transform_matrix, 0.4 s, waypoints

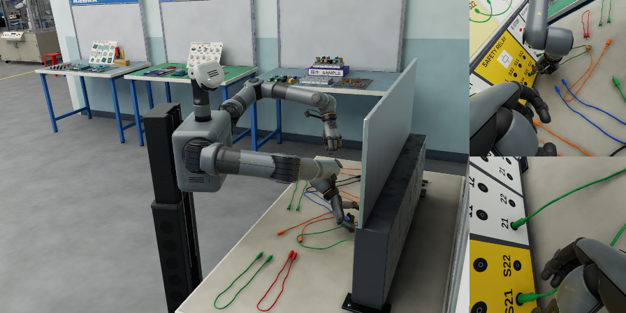R 645 -70 65, 96 -8 -28, -26 -67 -70, 38, tips 17 19 123, 26 74 124, 6 73 124, -13 40 66. L 523 276 190, -1 0 -100, -32 95 0, 14, tips 17 -25 108, 26 -68 109, 6 -44 75, -13 -40 66. Base. Camera 493 -1497 921, -20 90 -39, 98 19 -6
right matrix: 0.127 -0.261 0.957 0.645 -0.740 -0.667 -0.084 -0.070 0.660 -0.698 -0.278 0.065; gripper: 0.038; thumb: 0.017 0.019 0.123; index: 0.026 0.074 0.124; middle: 0.006 0.073 0.124; ring: -0.013 0.040 0.066
left matrix: -0.946 -0.325 -0.005 0.523 -0.325 0.946 0.001 0.276 0.004 0.003 -1.000 0.190; gripper: 0.014; thumb: 0.017 -0.025 0.108; index: 0.026 -0.068 0.109; middle: 0.006 -0.044 0.075; ring: -0.013 -0.040 0.066
base: 0.000 0.000 0.000

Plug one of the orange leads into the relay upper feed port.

right matrix: 0.119 -0.261 0.958 0.595 -0.762 -0.643 -0.080 -0.099 0.637 -0.720 -0.275 0.104; gripper: 0.037; thumb: 0.017 0.021 0.123; middle: 0.006 0.074 0.124; ring: -0.013 0.040 0.067
left matrix: -0.946 -0.325 -0.005 0.524 -0.325 0.946 0.001 0.276 0.004 0.003 -1.000 0.189; gripper: 0.015; thumb: 0.017 -0.024 0.108; index: 0.026 -0.067 0.109; middle: 0.006 -0.044 0.074; ring: -0.013 -0.040 0.067
base: 0.000 0.000 0.001
